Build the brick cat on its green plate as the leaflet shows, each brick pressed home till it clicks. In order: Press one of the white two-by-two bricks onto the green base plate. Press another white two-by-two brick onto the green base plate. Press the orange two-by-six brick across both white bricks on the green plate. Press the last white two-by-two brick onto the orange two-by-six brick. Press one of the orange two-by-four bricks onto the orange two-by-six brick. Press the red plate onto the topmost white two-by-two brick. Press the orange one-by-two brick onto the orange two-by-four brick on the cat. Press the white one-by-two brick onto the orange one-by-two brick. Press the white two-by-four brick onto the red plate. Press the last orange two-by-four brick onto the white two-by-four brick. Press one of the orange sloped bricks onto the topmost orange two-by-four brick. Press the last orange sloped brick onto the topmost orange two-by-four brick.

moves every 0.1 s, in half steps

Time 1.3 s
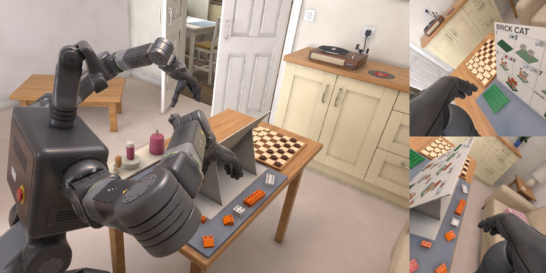C529 R518631430500600500579500561096t515488623i521606624m504606625r487607622l472604602e488577336 L492617529500600500421500439096t515512623i521394624m504394625r487393622l472396602e409597553

R498498500 L498498500
R503486508
R514468520
R528444536
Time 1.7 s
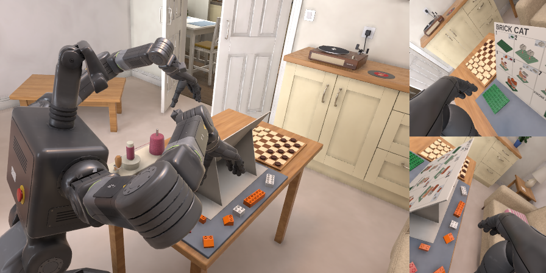C529 R520628433500600500579500561096t515488623i521606624m504606625r487607622l472604602e488575338 L492617529500600500421500439096t515512623i521394624m504394625r487393622l472396602e410597553

R538426547
R543414554
R543412554
R537422543
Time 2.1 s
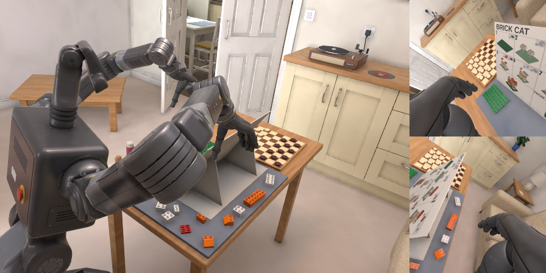C529 R528612443500600500579501561096t515488623i521606624m504606625r487607622l472604602e489565349 L492617529500600500421500439096t515512623i521394624m504394625r487393622l472396602e410597553

R527438528
R517460512
R506480503
hold
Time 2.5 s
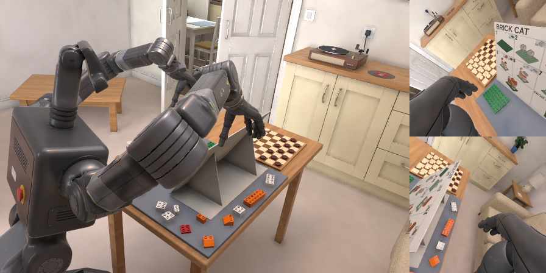C529 R531605445500600500579500561096t515488623i521606624m504606625r487607622l472604602e490562354 L492617529500600500421500439096t515512623i521394624m504394625r487393622l472396602e409597553

hold
hold
hold
hold
R496496499
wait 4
R499496496500502500500
R499494490502504500500
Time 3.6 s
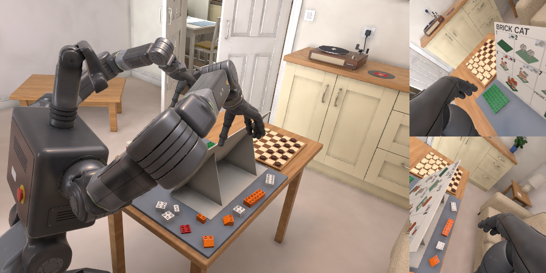C529 R531605445500600500579500561096t515488623i521606624m504606625r487607622l472604602e489562354 L492617529500600500421500439096t515512623i521394624m504394625r487393622l472396602e409597553

R502490484504506499500
R505486476506508499500
R508482467508510501500
R509480459510512501500e486514466
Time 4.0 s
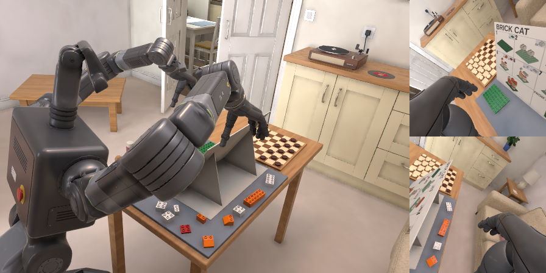C529 R533603440499600505583498556096t515488623i521606624m504606625r487607622l472604602e488564350 L492617529500600500421500439096t515512623i521394624m504394625r487393622l472396602e409597553

R508480453512514502500e481518461
R509478449514516502500e479524457
R508480442516516504500e484534454
R508482441517518506500e484540450
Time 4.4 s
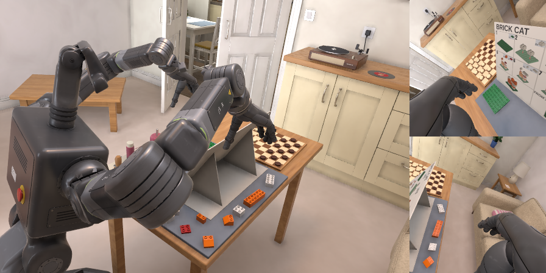C529 R535599431499599514588495547096t515488623i521606624m504606625r487607622l472604602e485569341 L492617529500600500421500439096t515512623i521394624m504394625r487393622l472396602e410597553

R506484440519516507500e486546450
R504488440521516507500e489554448
R501492444523514509500e490560450
R497496449523514511500
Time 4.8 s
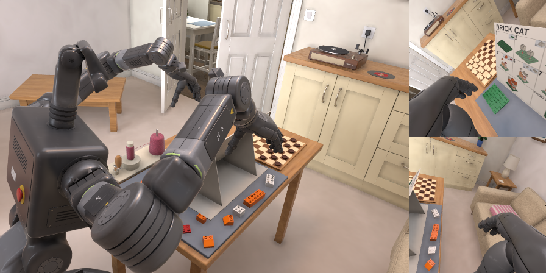C529 R536597419495595530593493536096t515488623i521606624m504606625r487607622l472604602e482580331 L492617529500600500421500439096t515512623i521394624m504394625r487393622l472396602e409597553

R496500457524512513500
R495504465524508513500
R491506475524504513500
R488508486524500513500
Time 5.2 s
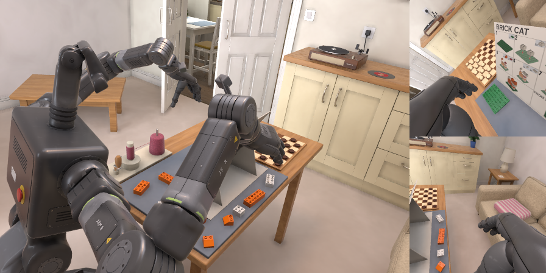C529 R535598413489588547595496530096t515488623i521606624m504606625r487607622l472604602e484595324 L492617529500600500421500439096t515512623i521394624m504394625r487393622l472396602e410597553

R484506498522498513500e525572491
R483506510521494513500e534568502
R479504521519492513500e541564511 L496498501
R478502531515488510500e548560520
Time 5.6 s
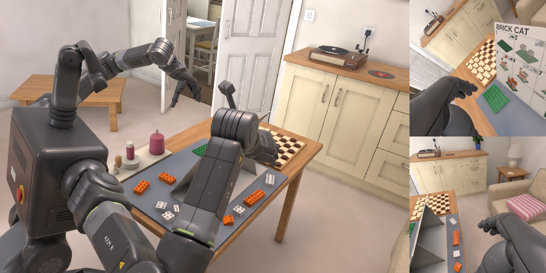C529 R532599416479579558594500533096t515488623i521606624m504606625r487607622l472604602e490609323 L492617529500600500421500439096t515512623i521394624m504394625r487393622l472396602e409597553

R477500537511486508500e555550529
R476500541505484505500
R480502548500482502500e562532547
R485506551494482497500
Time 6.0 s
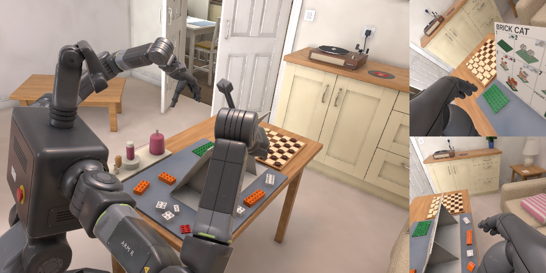C529 R528600424470576557590502544096t515488623i521606624m504606625r487607622l472604602e501618330 L492617529500600500421500439096t515512623i521394624m504394625r487393622l472396602e409597553

R489510553489482494500e565514561
R495516554481484489500e551488555
R499514552474484484500e547474557
R501512551472486480500e544468562
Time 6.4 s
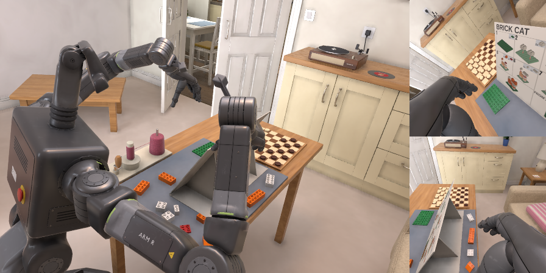C529 R528603434471585543585502553096t515488623i521606624m504606625r487607622l472604602e512617342 L492617529500600500421500439096t515512623i521394624m504394625r487393622l472396602e409597553

R502514545470488480500e540470562
R505512541469490478500e533464557
R505506535469492478500e527460554
R504502531471492476500e520458547
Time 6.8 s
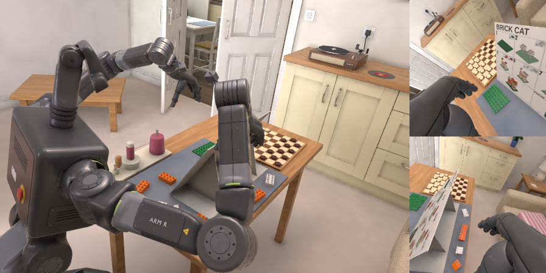C529 R529606441482596522581502558096t515488623i521606624m504606625r487607622l472604602e518610353 L492617529500600500421500439096t515512623i521394624m504394625r487393622l472396602e409597553

R503498527475494478500e516460545
R503494521477496479500e511462538
R502494516480498481500e504466531
R501494510482498484500e503470525
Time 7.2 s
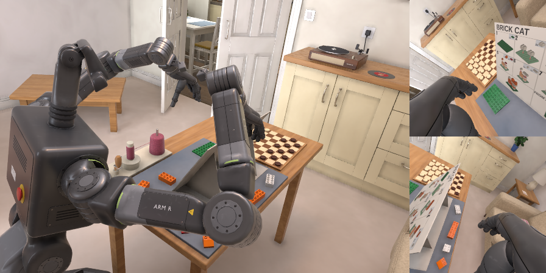C529 R531606444494600507580500561096t515488623i521606624m504606625r487607622l472604602e520603361 L492617529500600500421500439096t515512623i521394624m504394625r487393622l472396602e409597553

R501496508485500488500e502476518
R501492506489500491500
hold
hold
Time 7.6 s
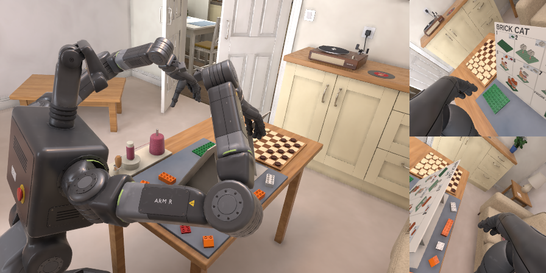C529 R532605445500600500579500561096t515488623i521606624m504606625r487607622l472604602e521599364 L492617529500600500421500439096t515512623i521394624m504394625r487393622l472396602e409597553

hold
hold
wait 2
Ri501500500m501500500r500484501l500495502
Ri502500500r500456492l502471507
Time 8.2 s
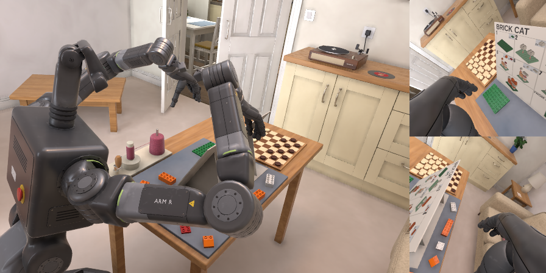C529 R532606445500600500579500561096t515488623i522605624m504606625r487598623l472601604e521599364 L492617529500600500421500439096t515512623i521394624m504394625r487393622l472396602e409597553

Rm502500500r502437465l506442492
Ri502500500r503451448l507441464
Rr502477457l505465455
Rl501492465
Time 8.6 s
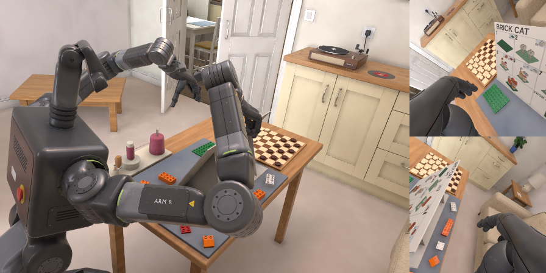C529 R532606445500600500579500561096t515488623i524605624m506606625r490539572l479538569e521599364 L492617529500600500421500439096t515512623i521394624m504394625r487393622l472396602e409597553

Rl500500488
R498498502t500501500i500496501m500498500r500501495l501501494
R498504502498494500500t500507501i500490501m500493500
R499510504498484500500t500511501i500486501m500488500
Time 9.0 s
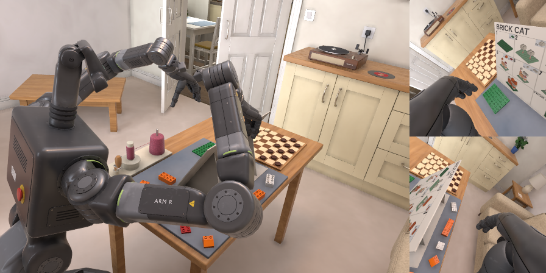C529 R532606445500600500578501563094t515492624i524598626m506602625r490540566l479539560e521599364 L492617529500600500421500439096t515512623i521394624m504394625r487393622l472396602e409597553

R503520506500472500500t500515501i500488500m500488500
R505530509500464500500t500513500i500489500m500488500
R507538511500462500500t500512500i500489500m500488500
R507542511500460500500t500513500i500489500m500488500
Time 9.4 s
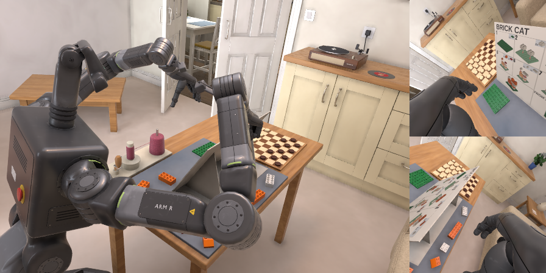C529 R533613447500600499561501579062t515508624i524583626m506586625r490540566l479539559e521604361 L492617529500600500421500439096t515512623i521394624m504394625r487393622l472396602e409597553

R507538511502460500500t500507500i500496500m500489500
R507532509502460500500t500504500i500496500m500495500
R505534509500460498500t500503500m500496500
R507540509500460498500t500504500i500496500e499518492
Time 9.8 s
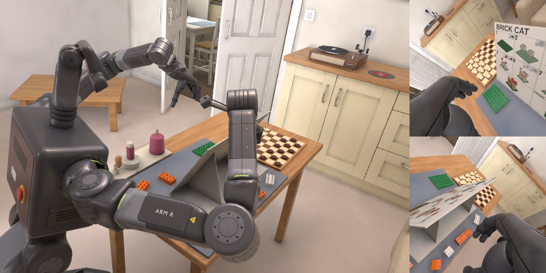C529 R535619449500600500540500592050t515514624i524578626m506579625r490540566l479539559e521610359 L492617529500600500421500439096t515512623i521394624m504394625r487393622l472396602e409597553

R509548511500460500500t500499500i500499500m500499500
R510552513500460500500t500502500i500498500m500498500
R510556515500460500500t500501500i500501500m501500500
R510556515500460500500t500501500
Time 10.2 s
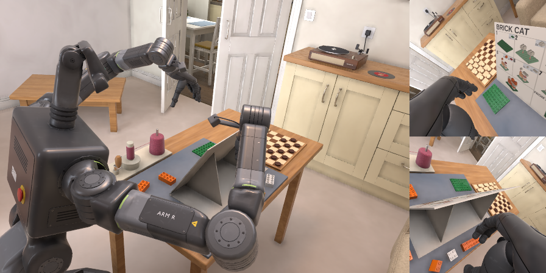C529 R537630451500600499514500599046t515516624i524576626m506577625r490540566l479539559e521614359 L492617529500600500421500439096t515512623i521394624m504394625r487393622l472396602e409597553

R510558515500460500500i500501500m500501500
R510560517500460500500
R512562518500460500500
R512562516500460500500
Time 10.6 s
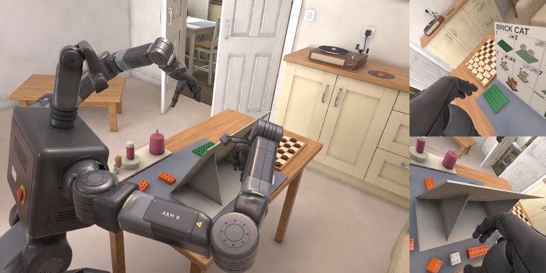C529 R540644455500600499483501599046t515516624i524577626m506577625r490540566l479539559e523619362 L492617529500600500421500439096t515512623i521394624m504394625r487393622l472396602e409597553

R512562516500460500500
R512560516500460498500e510520532
R510560515500460498500
R510562515500460498500
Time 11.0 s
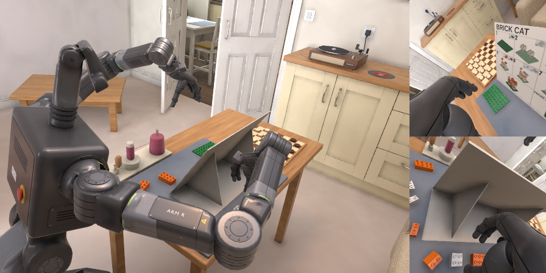C529 R543656458500600499457501590046t515516624i524577626m506578625r490540566l479539559e525623368 L492617529500600500421500439096t515512623i521394624m504394625r487393622l472396602e409597553

R510564515500462500500
R510562515500460500500
R508562513500460500500
R507560511500460500500
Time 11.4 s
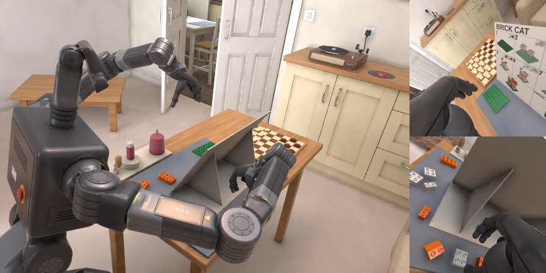C529 R545667461500600500437500578046t515516624i524577626m506578625r490540566l479539559e527629377 L492617529500600500421500439096t515512623i521394624m504394625r487393622l472396602e409597553

R505550507500468500500
R501536504500476498500
R500520502500486498500
R498506500
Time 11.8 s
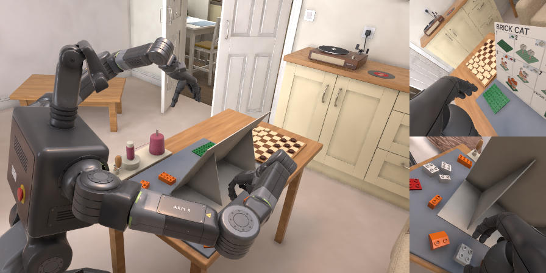C529 R546676462500600500424500565046t515516624i524577626m506578625r490540566l479539559e527633383 L492617529500600500421500439096t515512623i521394624m504394625r487393622l472396602e409597553

hold
hold
hold
R496520501500500500500e501502504
R494542503
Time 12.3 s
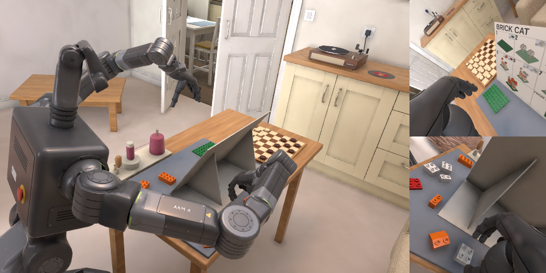C529 R546677462500600500424500565047t515516624i524577626m506578625r490540566l479539559e527633383 L492617529500600500421500439096t515512623i521394624m504394625r487393622l472396602e409597553

R494550503
R496540501
R498522500
R498508500
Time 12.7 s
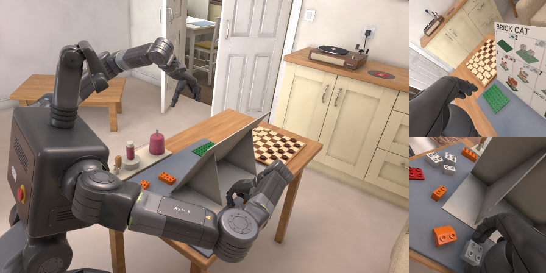C529 R545686462500600500424500565047t515516624i524577626m506578625r490540566l479539559e527636383 L492617529500600500421500439096t515512623i521394624m504394625r487393622l472396602e409597553

hold
hold
hold
Rt500505500i500494500m500495500
hold
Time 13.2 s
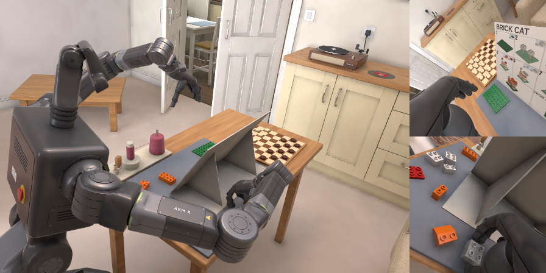C529 R545686462500600500424500565042t515518624i524574626m506575625r490540566l479539559e527636383 L492617529500600500421500439096t515512623i521394624m504394625r487393622l472396602e409597553

Rt500505500i500494500m500495500
Rt500504500i500494500m500495500
Rt500504500i500494500m500495500
Rt500504500i500494500m500495500
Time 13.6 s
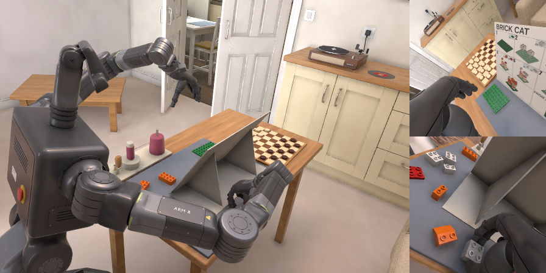C529 R545686462500600500424500565031t515523625i524568626m506569625r490540566l479539559e527636383 L492617529500600500421500439096t515512623i521394624m504394625r487393622l472396602e409597553

Rt500504500i500494500m500495500
Rt500499500i500499500m500495500
Rt500504499i499497499m500499499
Rt501509498i499496498m500498498r500500498l500500499
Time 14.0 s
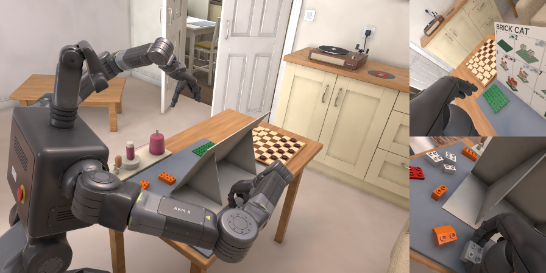C529 R545686462500600500424500565029t515522625i524566626m506566625r490540566l479539559e527636383 L492617529500600500421500439096t515512623i521394624m504394625r487393622l472396602e409597553

Rt501514497i499494498m500497498r500500497l500500497
Rt501514497i499493498
R498494500500504500500m500495499r500500497
R498486500500514500500r500500497l501501498
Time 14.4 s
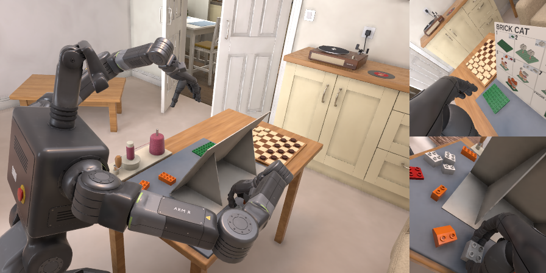C529 R545686462500600500425500566028t515524624i524566625m506567625r490540563l479540556e527636383 L492617529500600500421500439096t515512623i521394624m504394625r487393622l472396602e409597553

R498474500500524500500l501501498
R498460500500534500500r500500497l501501498
R498456500502538500500l500500498
R496460499502540500500r500501497l500500498
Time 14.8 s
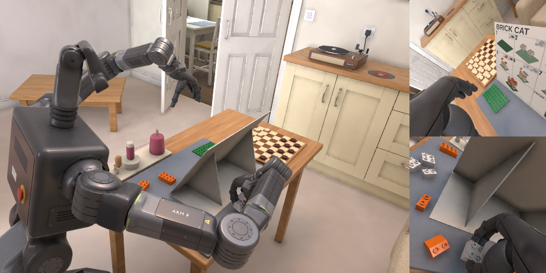C529 R545679462500600500442500581028t515524624i524566625m506567625r490540560l479541554e526634377 L492617529500600500421500439096t515512623i521394624m504394625r487393622l472396602e409597553

R498472500500540500500e495484465
R498480500500542500500r500501498l500501498e494482467
R498486500500542500500
R496488499500540500500
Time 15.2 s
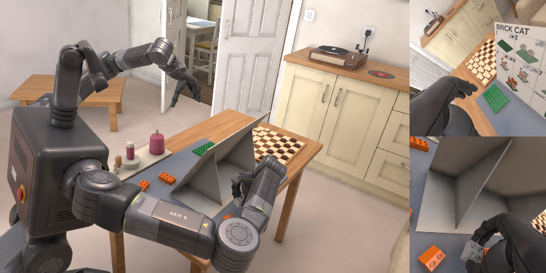C529 R545675462500600500467500594028t515524624i524566625m506567625r490541557l478541552e525631370 L492617529500600500421500439096t515512623i521394624m504394625r487393622l472396602e409597553

R498488500500540500500r500501499
R498486500500540500500
R498486500500538500500
R498488500500528498500r499501499
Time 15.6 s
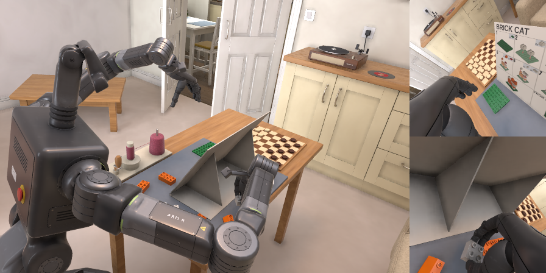C529 R545673462500600500492500600028t515524624i524566625m506567625r490542557l478541551e524629366 L492617529500600500421500439096t515512623i521394624m504394625r487393622l472396602e409597553

R498492500500518498500
R498494500
hold
R498498500500500500500
hold
R498496500 L496496499
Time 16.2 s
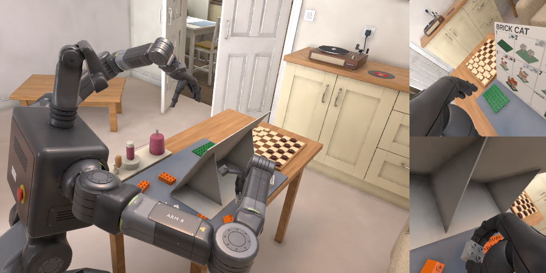C529 R545673462500600500498500600028t515524624i524566625m506567625r490542556l478542551e523629364 L492617529500600500421500439096t515512623i521394624m504394625r487393622l472396602e409597553

R498482500e497504506 L496484497500500498500e510510497
R496462499e491504509 L494464497e515508492
R496444499500500498500e486496512 L492446497e518498486
R496436499e484492516 L492436497e519490480
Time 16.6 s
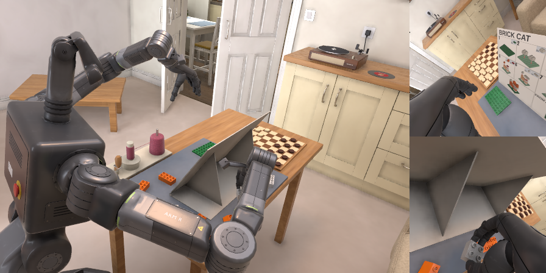C529 R545665462501600501498499600028t515524624i524566625m506567625r490542556l478542551e522629365 L491609529501600500421501439096t515512623i521394624m504394625r487393622l472396602e411597552

R498440500e484488518 L496440499502500500500e517486478
R498448502e484484518 L500448502e515484478
R498456502e484482518 L501458504500500500500e511484479
R498464502e482486518 L502466502e511490481
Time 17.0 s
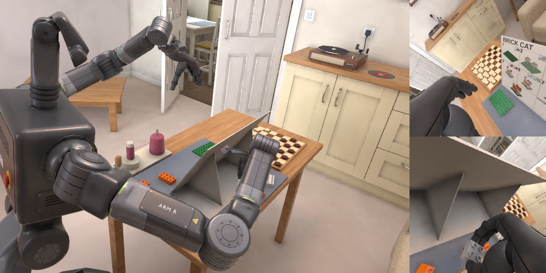C529 R545655462501600500498500600028t515524624i524566625m506567625r490542556l478542551e519626368 L492599529500600500421501439096t515512623i521394624m504394625r487393622l472396602e414594548

R500478502e481494520 L500480502e511500481
R498494502500500502500e486506516 L500494502500500502500e512514485
Re494510511 Le509516493
hold
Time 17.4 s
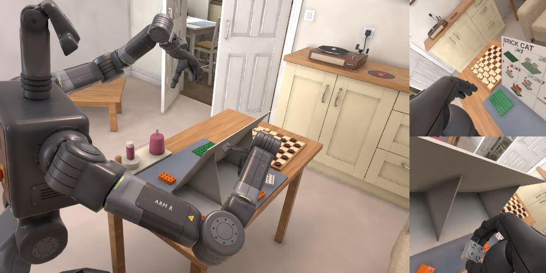C529 R545654462499600500498500600028t515524624i524566625m506567625r490542556l478542551e516626371 L492599529499600500421499439096t515512623i521394624m504394625r487393622l472396602e416595545

hold
R498492500
hold
B497503496
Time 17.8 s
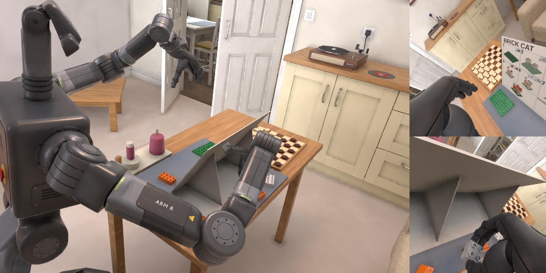C529 R545654462500600500498500600028t515524624i524566625m506567625r490542556l478542551e516626371 L492598529499600500421500439096t515512623i521394624m504394625r487393622l472396602e416595545

B490511488
B482520477
B474529467
Rt502512498i500494499m499495498r500501500 B467538458
